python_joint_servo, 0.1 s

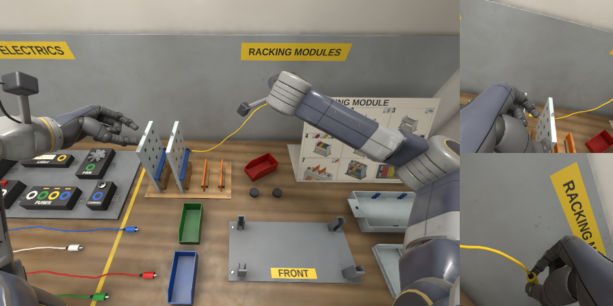R joints 31 82 -76 94 23 -84 42, 632 -161 264, 39 -39 -84, 92 17 35, 2, tips 15 36 125, 15 61 126, 6 45 63, -10 43 56, -22 42 51. L joints 70 53 -40 124 73 -90 63, 437 222 310, 22 -71 -66, -95 -31 2, 21, tips 15 -21 124, 15 -72 125, 6 -44 74, -10 -40 66, -21 -39 60. Torso joints 555. Base. Head 0 49. Camera 112 1 613, 66 0 -75, 0 -100 0
right.servo_j([0.537, 1.430, -1.327, 1.647, 0.396, -1.465, 0.735])
right.gripper.move(0.002)
right.move_thumb(0.015, 0.036, 0.125)
right.move_index(0.015, 0.061, 0.126)
right.move_middle(0.006, 0.045, 0.063)
right.move_ring(-0.010, 0.043, 0.056)
right.move_little(-0.022, 0.042, 0.051)
left.servo_j([1.218, 0.926, -0.693, 2.165, 1.274, -1.578, 1.097])
left.gripper.move(0.021)
left.move_thumb(0.015, -0.021, 0.124)
left.move_index(0.015, -0.072, 0.125)
left.move_middle(0.006, -0.044, 0.074)
left.move_ring(-0.010, -0.040, 0.066)
left.move_little(-0.021, -0.039, 0.060)
torso.move(0.555)
base.move(0.000, 0.000, 0.000)
head.move(0.000, 0.848)

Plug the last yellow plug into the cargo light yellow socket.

right.servo_j([0.541, 1.474, -1.228, 1.694, 0.430, -1.454, 0.725])
right.gripper.move(0.000)
right.move_thumb(0.016, 0.045, 0.122)
right.move_index(0.016, 0.051, 0.123)
right.move_ring(-0.010, 0.043, 0.055)
left.move_index(0.015, -0.073, 0.125)
head.move(0.001, 0.848)
